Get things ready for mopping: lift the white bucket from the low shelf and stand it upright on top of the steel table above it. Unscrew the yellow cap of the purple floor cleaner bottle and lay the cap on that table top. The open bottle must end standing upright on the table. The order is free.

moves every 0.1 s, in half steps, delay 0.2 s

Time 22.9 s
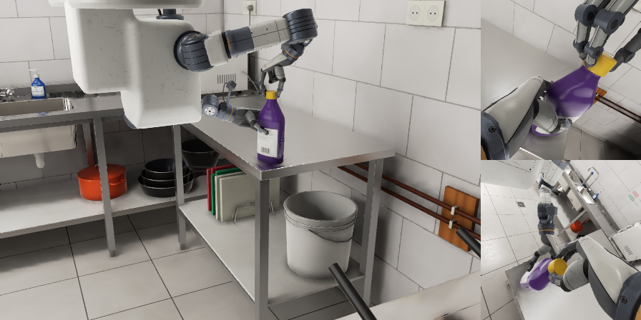C519 R526577638500600500412500548030t522523624i524569625m505568624r490541557l478542552e539519565 L525609640575550457450500413053t514485625i520418625m504416625r486415622l472419609e410598646

R499500497500460500500t489532488r499502499 Lt504457485i501526495l501502500
R499500497500462500500
R499500497500460500500t486531488i499481494
R498500499500460500500t484531488
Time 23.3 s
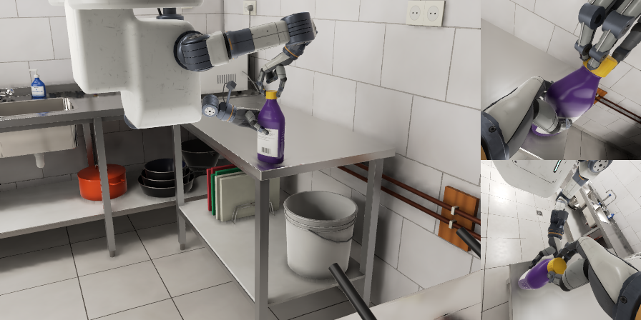C519 R526577638500600501402499520029t526525624i523571625m505567624r490543556l478542551e538522574 L525609640576550458451500413053t515486625i520418625m504417625r487416621l472420609e410598646

R498498499498462499500
R499500497498474499500t482531488
hold
Rt491531488i498483495
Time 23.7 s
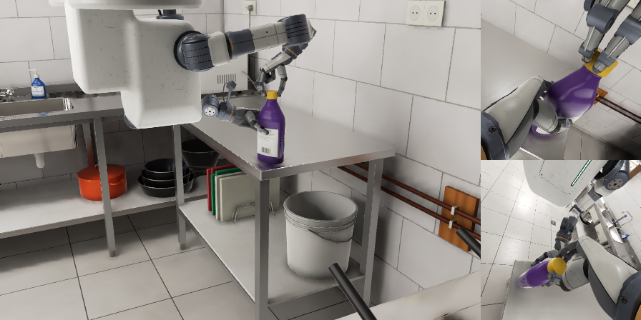C519 R526577638499600500400499498030t522524624i524570625m505568624r490543556l478542551e536523580 L525609640576550458451500413053t515486625i520418625m505417625r487416621l472420609e410598645

Rt502522494i498489498m500485495l500500499
R499498502501496498500t509521495i498491498m500485496
R499498502501480498500t510514498i498495499m500489497r500501499
R499500502501458498500t509514498i498496499m500489497 Lt503457485m500512498r501506499l499501500
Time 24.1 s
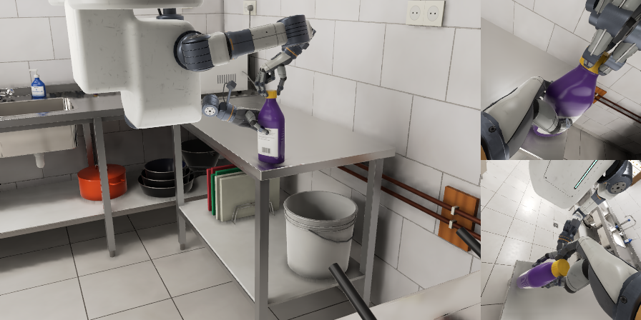C519 R526577638499600500400499494030t504525623i525566625m507572625r490543556l478542551e536523581 L525609640575550456450499413053t515485625i520418625m504417626r486416622l472420609e410598647

R499500502500432500500t507515497
R500500500500410500500i498494498
R498500499500402500500i498493498m499491497r500499500
R498500499501400498500e463480551 Ll500502500
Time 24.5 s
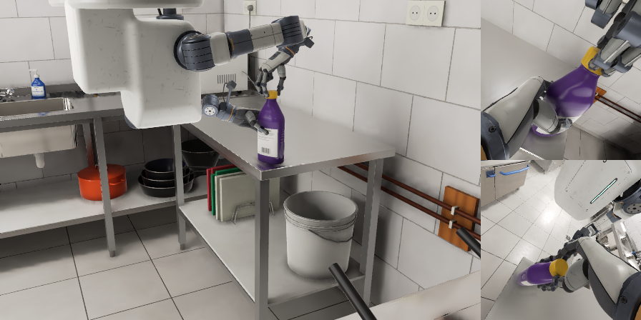C519 R526577638499600500410499457032t511523624i525569625m507571625r490544555l478542550e533524589 L525609640575550456450499414053t515485625i520418625m504417626r487416621l472420609e410598647

R500498500501402498500e464462536
R498498499500402500500t502516496i498492498
R498500499500400500500
R498500499500400500500
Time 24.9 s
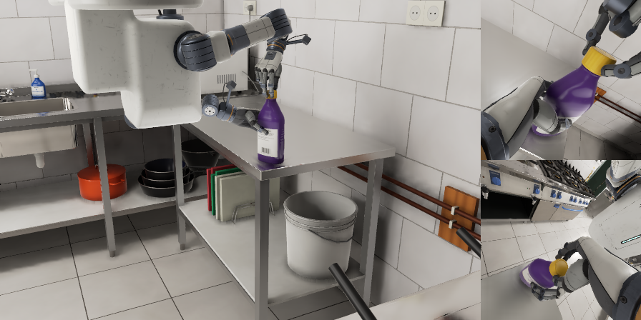C519 R526577638500600500472500404032t512523624i524569625m506571625r490543555l478542550e524519600 L525609640575550456450500414053t514486625i520418625m504417625r487416621l472420609e410598647

R498500499499400502500e509494486 Ll499503500
R498498499499402502500t502517496m500492498e521506476
R500500500500404500500
R500500500501402498500
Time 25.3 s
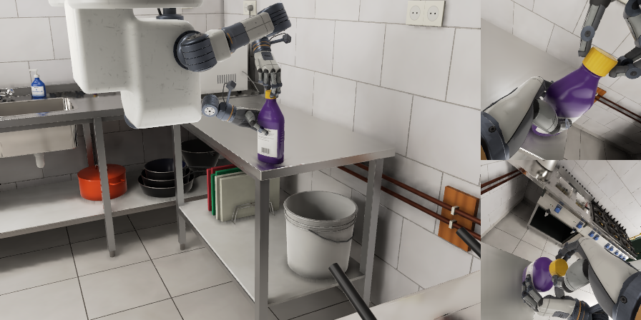C519 R526577638499600500545501411032t513522624i524569625m506570625r490543555l478542550e525517598 L525609640575550456450500414053t514486625i520418625m504417625r487416621l471420609e410598647

R498498499500400500500e512460455
R499498497500402500500e510452448
R501500498498402499500
R499500497498400499500
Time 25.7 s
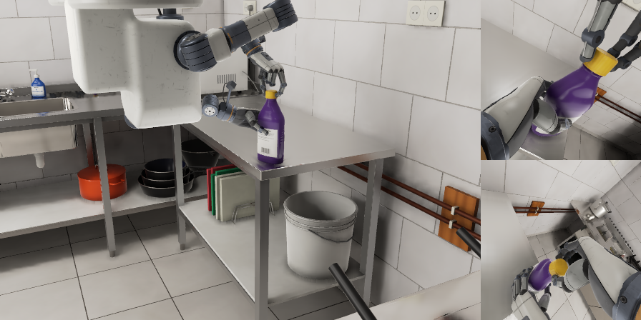C519 R526577639500600501590501457032t514522624i524569625m506570625r490543555l478542550e528512591 L525609640575550456450500413053t514486625i520418625m504417626r487416621l471420609e410598647

R499500497500400500500e532506416
R501500498500402500500
R501500498500402500500
R500500500500402500500 Lt506456485l499501500
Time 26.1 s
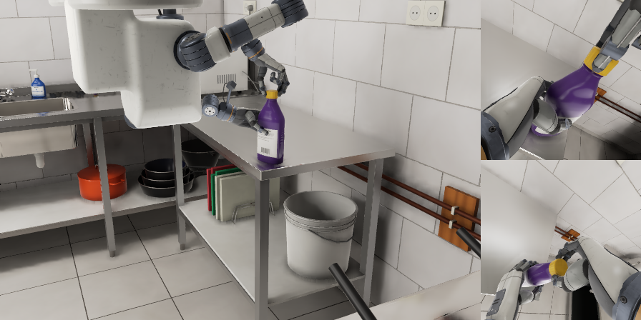C519 R526577638500600500592500538032t514522624i524569625m506570625r490543555l478542550e534509571 L525609640575550456450500413053t514486625i520418625m504417626r487416621l471420609e410598647

R500500500500406500500
R501500498500412500500
R501500498500424500500
R500500500500440500500
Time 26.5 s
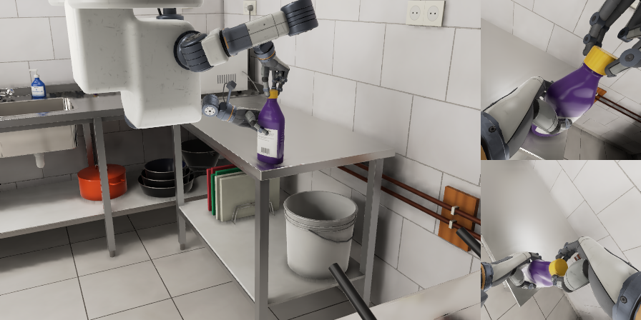C519 R526577638500600500546500589032t514522624i524569625m506570625r490543555l478542550e537514553 L525609640575550456450500414053t514486625i520418625m504417626r487416621l471420609e410598647

R500494500500462500500t502517496
R500488500
R500490500
R500496500500500500500
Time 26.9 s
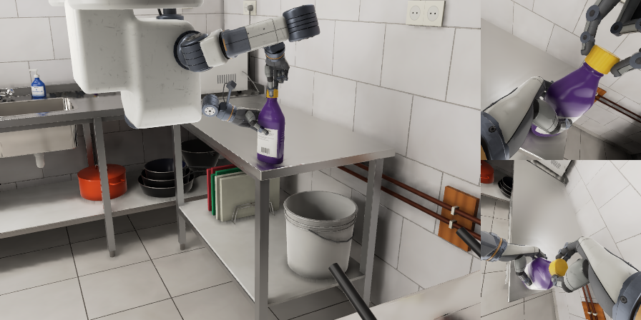C519 R526576638500600500517500598032t514522624i524569625m506570625r490543555l478542550e537516549 L525609640575550456450500414053t514486625i520418625m504417625r487416621l471420609e410598647

hold
hold
R500494500
R500488500
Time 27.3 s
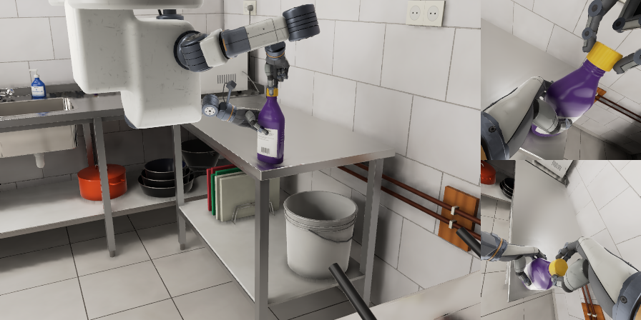C519 R526575638500600500517500599032t515522624i524569625m506570625r490543555l478542550e537516549 L525609640575550456450500414053t514486625i520418625m504417626r487416621l471420609e410598647

R498480499e494484498
R499474497
R498474499500502500500
R500478500500504500500 L499494502
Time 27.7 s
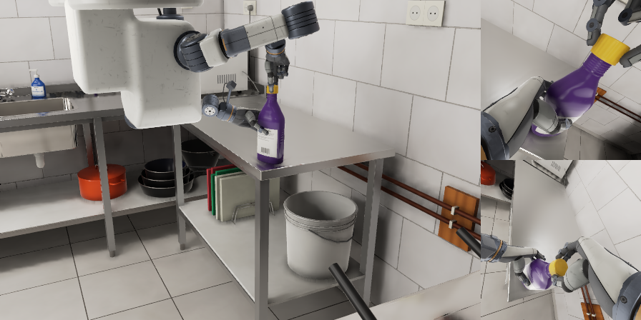C519 R526572638500600500517500598032t515522624i524569625m506570625r490543555l478542550e537514549 L525609640575550456450500414053t514486625i520418625m504417625r487416621l471420609e410598647

R500486500500506500500 L502490505m499512497l501502501
R500492500500508500500 L504486508
R498496499500508500500 L510484514500504500500
R498500499500508500500 L516486521500510500500
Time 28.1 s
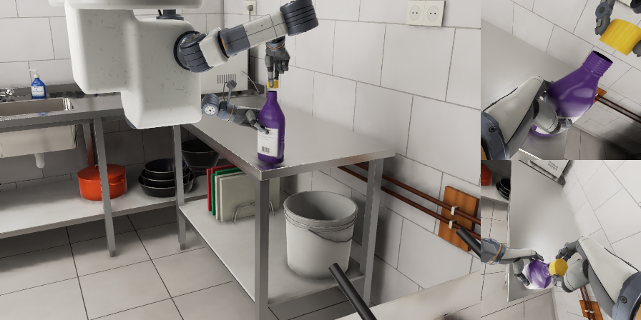C519 R526568638500600500522500598032t515522624i524569625m506570625r490543555l478542550e536512548 L526607641575550456450500414053t514486625i520418625m503417625r487416621l471420609e410598648

R500500500500508500500 L525486532501516498500
R500500500500510500500 L532486541500520500500
R499500502500510500500 L538486549500524500500
R499500502500512500500 L543490553500530500500
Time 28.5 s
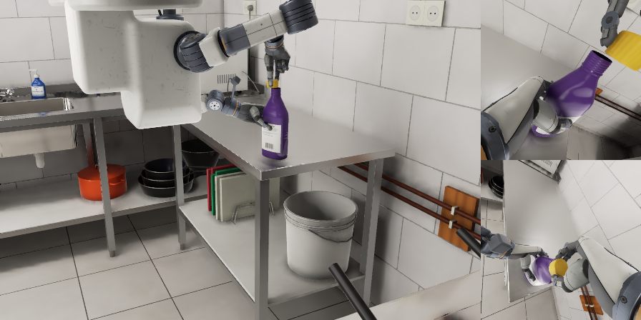C519 R526568638500600500527500596032t515522624i524569625m506570625r490543555l478542550e536511549 L530605645571550450442500418053t514486625i520418625m503417625r487416621l471420610e415598658

R498502499498516499500 L547494559500534500500
R498504499498522499500 L548494562501534498500
R500504500500520500500 L537494551501524498500
R500504500500514500500 L523494536500514500500
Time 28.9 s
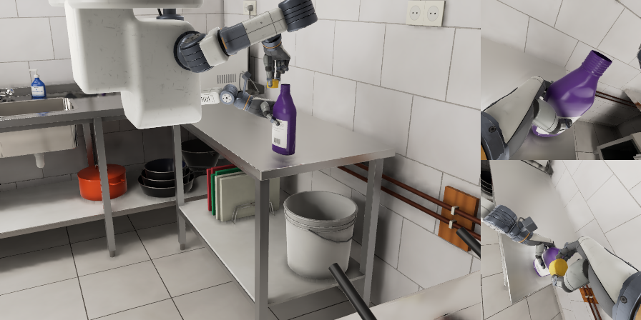C519 R526568638500600500537500593032t515522624i524569625m506570625r490543555l478542550e535510550 L539604656557550434424499434053t515486625i520418625m503417625r487416621l471420610e425588683

R499504497500512500500 L516496521500512500500e533448539
R499504497500512500500 L518494521501512498500e533446537
R498504499500512500500 L516494521500512500500e537446532
R500504500501512498500 L517494525500510500500e537446528
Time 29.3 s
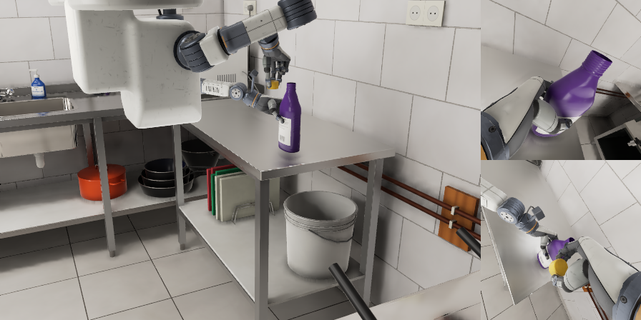C519 R526569638500600500548500588032t515522624i524569625m506570625r490543555l478542550e535509552 L544604662548550428417500445053t515486625i520418625m503417625r487416621l471420610e434574697

R500502500501510498500 L518494528502508501500e532460518
R498502499500510500500 L516494527503506499500e523480508
R498504499500510500500 L514494520501508498500e517498500
R498504499500510500500 L515494518500508500500e515510493
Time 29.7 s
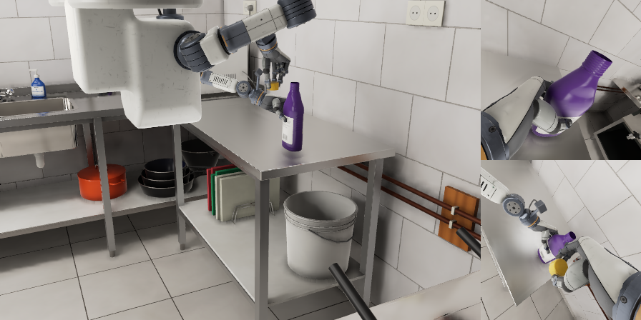C519 R527570638500600500555500583032t515522624i524569625m506570625r490543555l478542550e535508554 L548605667542551425413499451053t514486625i520418625m503417625r487416621l471420610e442564703

R500504500500510500500 L514492515498510499500e515518488
R500504500500512500500 L512494513498510499500
R498506499500514500500 L513498517500510500500
R498518499500522500500 L521502524500512500500
